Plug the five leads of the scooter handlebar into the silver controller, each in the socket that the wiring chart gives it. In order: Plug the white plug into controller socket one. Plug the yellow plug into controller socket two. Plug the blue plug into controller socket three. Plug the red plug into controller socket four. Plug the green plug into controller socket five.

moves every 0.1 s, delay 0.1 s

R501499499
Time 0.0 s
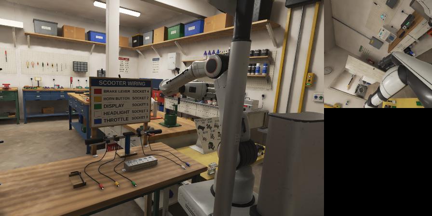C509 R583509555578492563563512423136t521485675i530648677m506649678r482650673l460647646e564487456

Ri499500500m500498500
Ri497500500m500473498r500485502l500497502
Ri494500500m501437479r501441491l502469509
Ri493500499m502424446r502417458l509424494
Rm503446440r503431425l510415454
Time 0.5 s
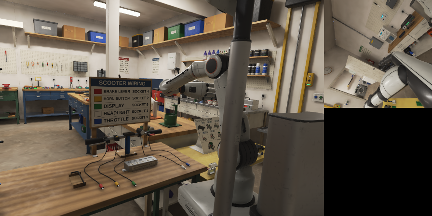C509 R583509555578492563563512423126t521485675i527648677m506615673r482625674l461637651e564487456

Rm502478458r502470436l506447436
Rm501495484l501487453
Rm500499491r501500492l500501479
Ri500501500m500500494r501500497l501501493
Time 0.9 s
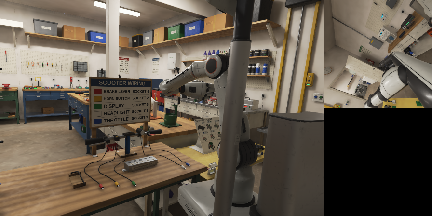C509 R583509555578492563563512423097t521484675i522643678m509562612r485557597l469554593e564487456

R501498502496498498500t500506501i500497500l501501495
R501496505491495494500t500510501
R501495507488493492500t500508501i500495500m500500499
R500496509486492491500i500498500
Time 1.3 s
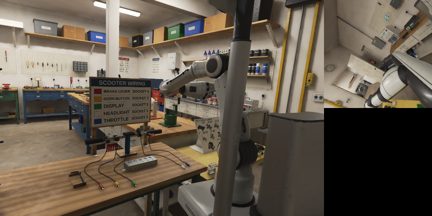C509 R583509557575493566566504425089t522490676i522640678m509562606r486557594l470556585e565487455

R498498510486492491500t500510502i500489502m500500498r500500498l501500499
R497500510486492491500t500503500i500497500m501500500r499500500l501500500
R496501510486492491500t500503499i500497499m500500501
R496503510486492491500t500500499m500500501r500500501
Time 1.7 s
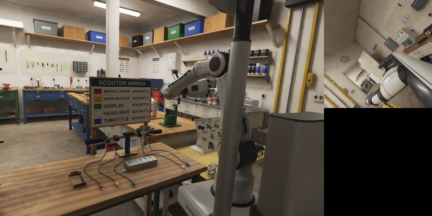C509 R581508562566498575573479435076t522499678i522632679m509562605r486557593l470556584e566486452

R495504510486492491500t499503500i499498500
R495505509486492491500t500508501i500492501m500500498r500500499l500500499
R494507509486492492500t500503500i500496500m500501500r499500500l500499500
R494508509486491492500t500504500i500496500m500500499r500500499l500500499
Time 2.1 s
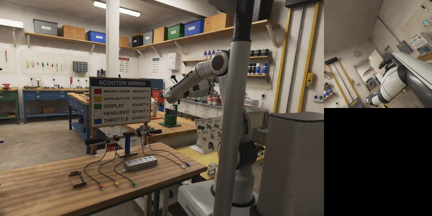C509 R578510567557506582575456451073t521502677i521630678m509562605r486557594l470556584e568484449

R494509509486491491500t500513500i500488500m500500497r500501497l500501497
R494510508486492491500t500499500i500499500m500500501r500501500l501500500
R493511508486492491500t500507500i500492500m500500499r500500499l501500500
R493513507486492492500t500497499i500503499m500500502r500500502l501499502
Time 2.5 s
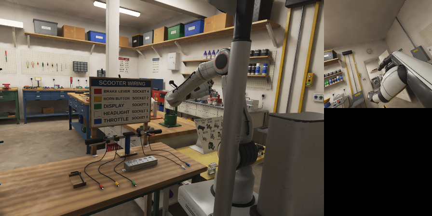C509 R575515572548516586572437471058t522511677i522620679m509562603r486557592l470556583e571483445

R493514506486491492500i500499500l500500501
R493514506486491491500t500499500
R493516505486491491500t500503500
R493517504487491491500t500502500i500501500
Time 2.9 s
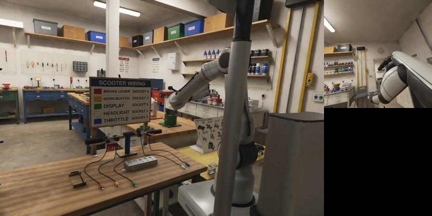C509 R571522575541528587564424494061t521509676i522621678m509562605r486557594l470555584e573482441

R493517503486491491500i500501500
R493517503486491492500t500508500i500492500m500500499r500500499l501500499
R493518502487491492500t500503500i500498500m500500501r500499500l501500500
R493519502487491492500t500504500i500496500
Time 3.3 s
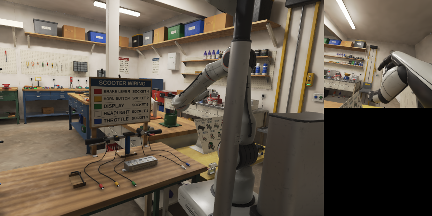C509 R567531577534540585552417518057t522513677i522620678m509562605r486557593l470556584e576482437

R494518501486491491500t500504500i500497500m500500501r500500501
R494519499486490491500t500512499i500487499m500500496r500501497l500500498
R494518498487490492500t500503500i500497499m500500499r500501500l500500501
R494519498487490492500t500506500i500494500m500500499r500500499l500500499
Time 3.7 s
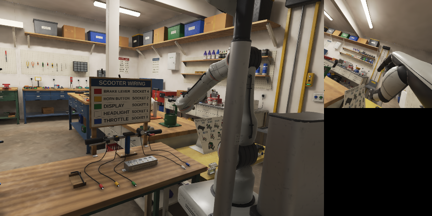C509 R563540578530552580535416541045t522520676i522612678m509562605r486557593l470556584e579481433

R493519498487490492500t500508500i501492499m500500496r500501496l500501497
R494518497488489492500t500499497i500500495m500500501r500500501l500500501
R494516496488489492500t500499493i500503494m500500503
R494517495488489492500t500502499i500500501m500500502r500500502l501500501
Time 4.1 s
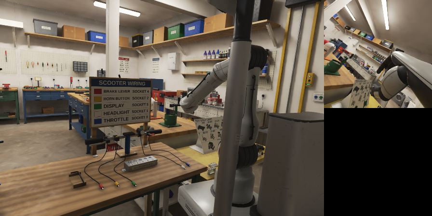C509 R560549577526563573516422561033t522528676i522603676m509562602r486558590l469556582e581481428

R493516495488488492500t500496501i500501496m500500501r500500501l501500500
R493516494488488492500t500496500i500498491
R493515493489488492500t500499494i500501491
R493514493489487492500t499502492i500498492
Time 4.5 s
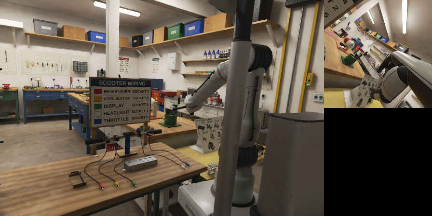C509 R556558574524572566495434575039t522523674i522606669m509562605r486557594l470556584e583481424

R493514493489487493500t500505489i501497493
R493513493490487493500t501504490i501497494
R492512492490486493500t501505491i501497495
R492512492490486493500t500505497i500498499
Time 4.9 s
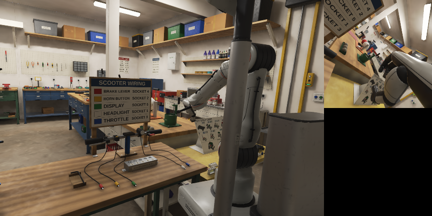C509 R553565571522578558472448581032t522529661i523602659m509562605r486557594l470555584e584482421

R492513491491486493500t500508500i501492497m500500497r500500497l500500498
R492513491491486494500t500500498i500498500m500500501r499500500l500500501
R491512490490485494500t501501497i500498500m500500501r500500501l500500501
R491512489490485494500t501500497
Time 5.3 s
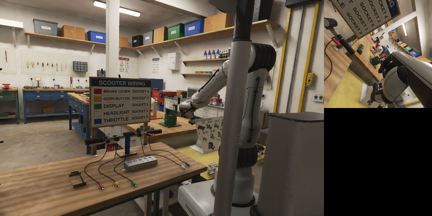C509 R549571566519584551449464578022t522535658i524596656m509562604r486557592l470555583e583482420

R491513489491485494500t501502499i500497500
R492512489492486495500t501505500
R492512488492486496500t501504499i501497498r500500499l500500499
R492513488492486496500t501509497i502491496m500500496r500500496l500501497
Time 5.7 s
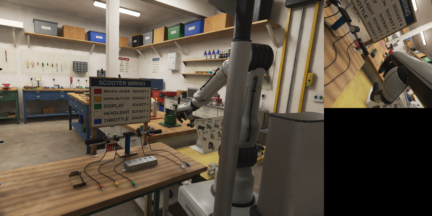C509 R545577561518588544430480568021t524536655i524595657m509562605r486557594l470555585e582481422

R495509492494489497500t500502500i500498500m500500501r499500500l501500500
R498504496t500503499i500496499m500500499r500500499l501500499
Rt500497501i499503502m500500502r500500502l500499502
Rt500501500i500498500m500501500r500501500l501500500
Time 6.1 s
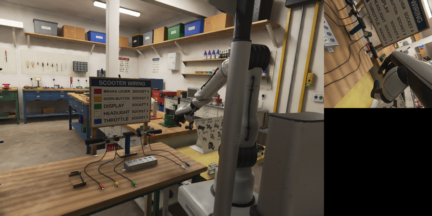C509 R543582557516590539419489558013t524542654i525591655m509561604r486557593l470556584e582481425

Rt500499501i500501501m500500501r500500501l500500501
R499503497498496499500t500501500i500499500
R496509491494490497500t500504499i500497499m500500499r500500499l500500499
R494513487492486496500t500502500i500499500m500500501r500500501l501500500
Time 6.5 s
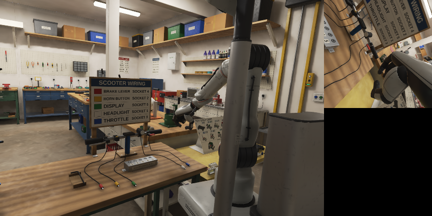C509 R542582557515591539418490556013t524542654i525591656m509562605r486557593l470555584e581481426

R494515485492485497500t501505499i501496499m500500498r500500498l501500498
R494515484492485497500t501507498i501493498m500500495r500500496l501500496
R495514484492485497500t500500501i500499500m500500501r500500501l500500501
R495513484492485498500t499496502i499503502
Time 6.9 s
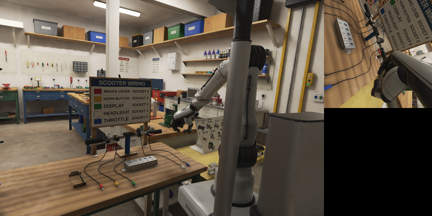C509 R540589550514594531407501537005t525547653i525587655m509561602r486557591l470556582e580481431

R496514484491484498500t499495502m500500503
R496514483491484498500m500501501
R497514482491485499500
R498512482492485500500
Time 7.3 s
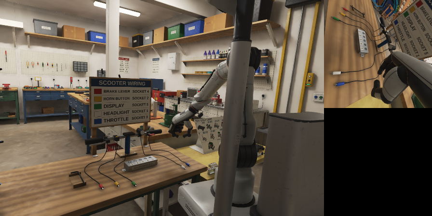C509 R537595542511597523401508514010t524544655i525589657m509561605r486557594l470555585e579482438

R499512482492484500500
R499512482491485500500
R500511483491485500500
R501511482491484500500
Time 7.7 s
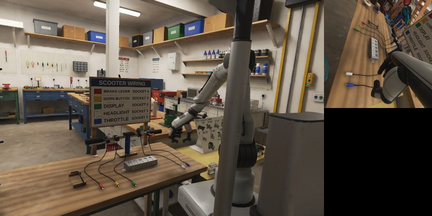C509 R537600534508599514401509489011t524543655i525590657m509562605r486557594l470555585e578483445

R502510482492485501500
R503509482492485501500
R504508483491485501500
R504506487493489501500
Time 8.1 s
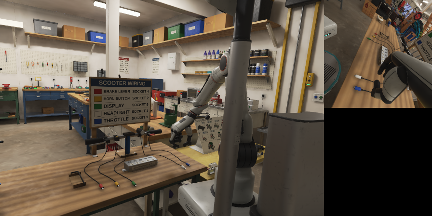C509 R537605526506600505406507465011t524543655i525590657m509562605r486557594l470555585e577485453

R502503494496495501500
R501500498
hold
hold
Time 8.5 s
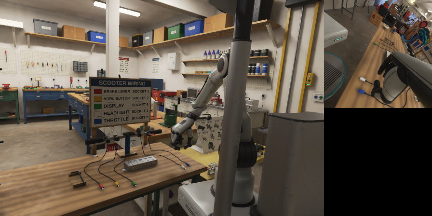C509 R538607522504600499411503455011t524543655i525590657m509562605r486557594l470555585e576486457

hold
R499506499494500497500
R498513498488501494500
R498518498486501493500
R499519498486501493500
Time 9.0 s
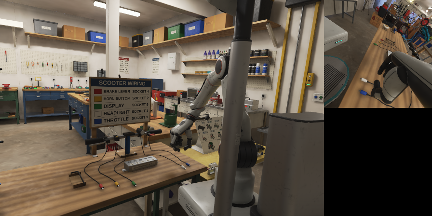C509 R538609521509599490410503456011t524543655i525590657m509562605r486557594l470555585e575488463

R499522498485501493500
R499523498486501493500
R499522499488500494500
R499519499490500496500
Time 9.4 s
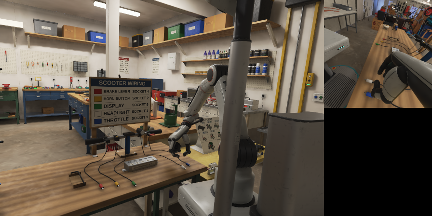C509 R538619520520593468410504456011t524543655i525590657m509562605r486557594l470555585e570497479

R500511499495500498500
R501503498499500499500
hold
hold
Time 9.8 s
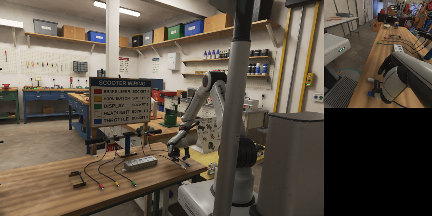C509 R538624519524588459410504456011t524543655i525590657m509562605r486557594l470555585e568503486

hold
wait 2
R501498499
hold
hold
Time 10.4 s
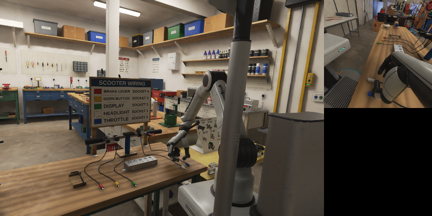C509 R538624519524588460410504456011t524543655i525590657m509562605r486557594l470555585e568503485

hold
R502503494500501500500
R504507488
R505511487500501501500
R504514490
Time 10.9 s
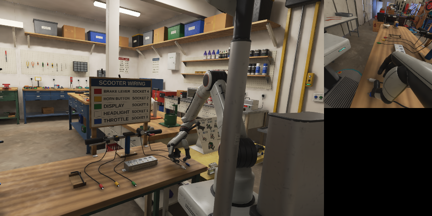C509 R539625517524588459410504457011t524543655i525590657m509562605r486557594l470555585e569502485

R503513494
R501509497
R498505497500501500500
R496502496
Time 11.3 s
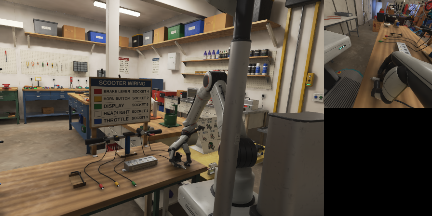C509 R540631514523588459410503457011t524543655i525590657m509562605r486557594l470555585e569503486

R496500496
R496501496500501500500
R495502496
R495503496500501501500
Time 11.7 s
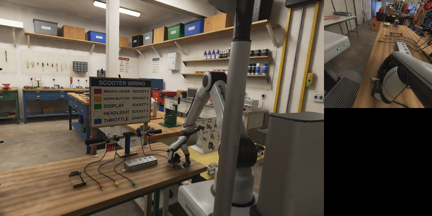C509 R538631513523588459409504458011t524543655i525590657m509562605r486557594l470555585e568503486

hold
Rt499501500
hold
Rt499504500i501497500
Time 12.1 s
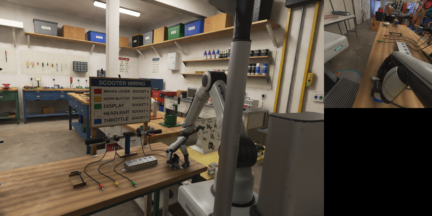C509 R536632512522588459409504459010t525544654i525590657m509562605r486557594l470555585e567503485

Rt499504501i501495500
Ri501494500
Rt499497500i500494499
Ri500495500
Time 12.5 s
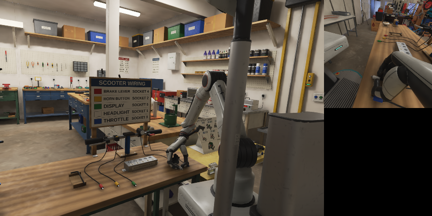C509 R536632512522588459409504459004t525548655i526585657m509562605r486557594l470555585e567503486

Ri500495500
Ri501495500
Ri501495500
Ri501495500
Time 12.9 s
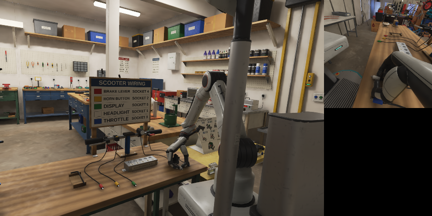C509 R536632512522588458409503459004t524545654i526579657m509562605r486557594l470555585e568503486

Rt500504500i500499499r500500499
Rt500507499i500497498m500500497r500500497l500500497
Rt501508498i501496497m500499495r500500496l501500496
Rt501505498i501497498m500500495r500500496l501501496
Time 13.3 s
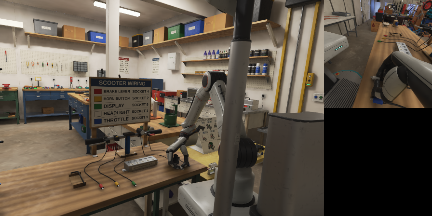C509 R536632512522588458409503459001t524547655i526576657m509562604r486557593l470555584e568503486

Rt501505498i501496498m500500495r500500496l501501496
Rm500500496r500500496l501501496
Ri500495498m500500496r500501496
Rm500500496r499501496l500501497
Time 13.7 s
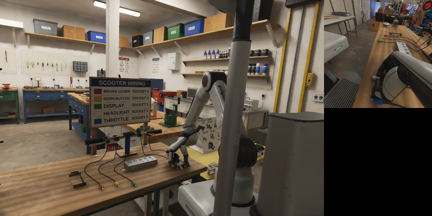C509 R536632512522588458409503459000t524549654i527577656m509562598r486557587l470557578e568503486

Rm500500496r499501496l500501497
R500494499m500500496r499501496l500501497
R499488499t500505498m500501496r500501497l500501497
R497481498502499501500i501495497r500502498l500501498
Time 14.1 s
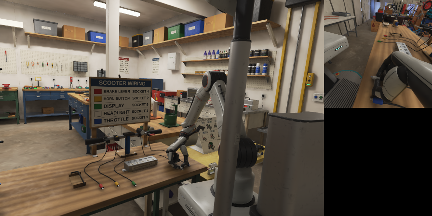C509 R536632512522588458409503459000t524548654i526576657m509562592r486558582l470558574e568503486

R494477497503498504500m500502498r500502498
R490474496506497508500t501506498l500501499
R487475495510495511500i501494497r499502499
R483476494511494513500
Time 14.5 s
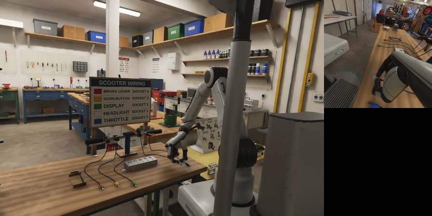C509 R533622511517592464410500457000t524549654i526576657m510564589r486560580l469559572e569497478

R479478494511494513500
R477481493511494513500
R474482493511494514500
R472484493511494514500
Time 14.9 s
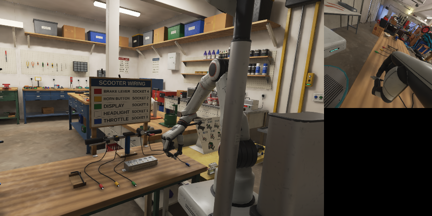C509 R523613509501598482415491447000t524549655i526576657m510564589r485561579l469560572e570490465

R470486493511494514500
R469488492511493513500
R468490492511493514500
R467492493511494514500
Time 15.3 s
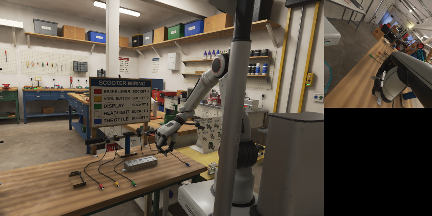C509 R509607507482598498424485437000t524549655i526576657m510564589r485561579l469560572e571486456

R467493494511494514500
R467495495511494514500
R468497495511494514500
R468499496511494514500
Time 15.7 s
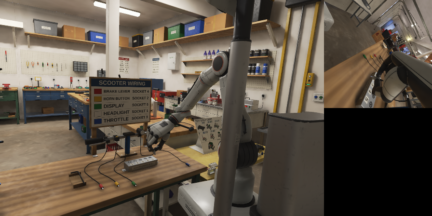C509 R493604505462592512434482427000t524549655i526576657m510564589r485561579l469560572e570485452

R469500496511493515500
R471502498511493515500
R472504500511494514500
R474506501511494514500
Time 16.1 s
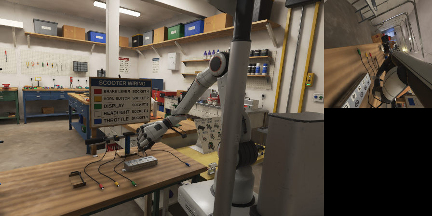C509 R478603503443579521446483418000t524549655i526576657m510564589r485561579l469560572e567486453

R477507501512494514500
R480509503512494514500
R482510505511493514500
R486512508511493514500
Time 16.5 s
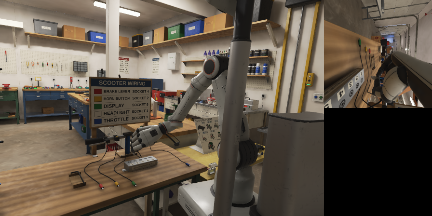C509 R466605504426562527457488411000t524549655i526576657m510564589r485561579l469560572e562489460

R490512508510495513500
R496507505506497508500
Ri501495498
R501499499501500501500t500505498i501496498
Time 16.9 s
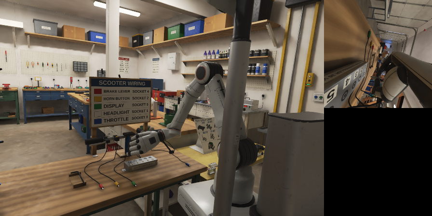C509 R460609507415545528466493406000t524549655i526576657m510564589r485561579l469560572e556495469

Rt500503499i501498499m500500501r500500501l501499501
Rm500499503r500499502l501499503
Rm500499504r500499503l501498503
Rm500499504r500499503l501499503
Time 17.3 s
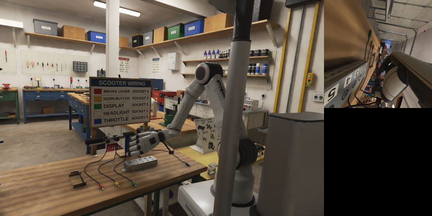C509 R460609507415544528466493406000t524549655i527577657m509564590r485561581l469559573e556495469

R502500500
R503505499i500497498
R505511497501500500500t500504498i500496498
R505513497i500495498l501500500
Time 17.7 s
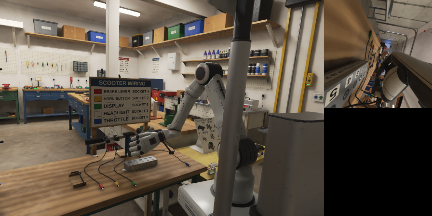C509 R460610507415544528466493406000t524549655i527577657m509563594r486560584l469558576e556495470

R504511498m500500499r500500499
R503508499i501496498
R502505499t500504499m499500500
R501501499501500500500r500500501
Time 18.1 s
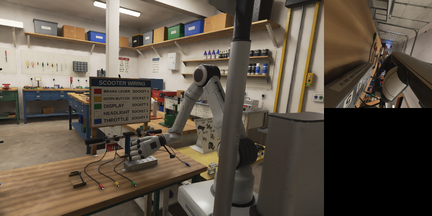C509 R462615506415544529466494406000t524549655i526576658m510563593r486560584l469558576e555497473

Rm500500501
R501499499
Rm500500501
Ri501495498m500500501r500499500l500500501
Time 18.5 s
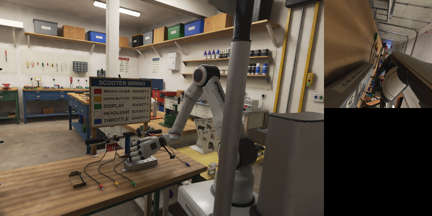C509 R462616506415543529466495406000t524549655i526576658m509563594r486560584l470558576e554498473

R501500500t501508497i501492496
R501501500t501511495i502489494m500500498r500500498l500500499
R501502500m500501496r500501497l501501497
R502502499t501512495i502488494r500501497
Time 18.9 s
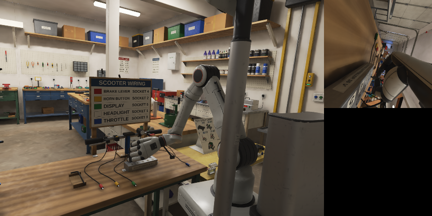C509 R462616506415543529466495406000t524549655i526576658m509563594r486559583l469558576e554498473

R502502499t501514494i502486492m500501497r499501497l500501498
R502502500t502516493i503484491r499501498
R502503500t503518492i504482489l500501499
R502503500t503520490i504480487m500500499r500501499
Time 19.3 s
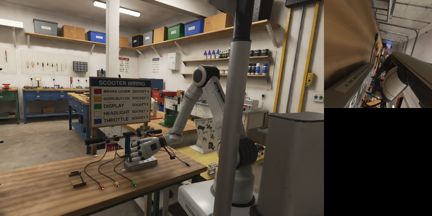C509 R462617506415543529466495406000t523550655i526577658m509564590r485560580l469559573e554498474

R502503500t504521489i505478485
Rt504522488i505477484
R501503500
R501504500i505478485
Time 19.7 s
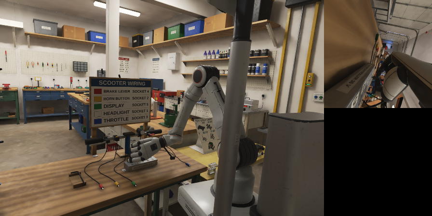C509 R462617506414543529466495406000t523550655i526577658m509564589r486561580l469560573e554498474

hold
R501505500
R501506500
R501507500
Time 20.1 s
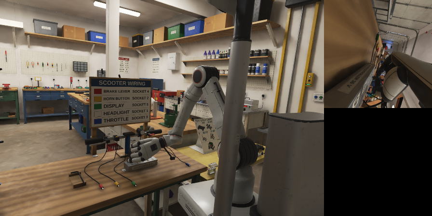C509 R462618506414543529466495406000t522550655i526577658m509564589r486561580l469560573e554499474

R501508500
R501508500
R502506500
R502507500499500500500
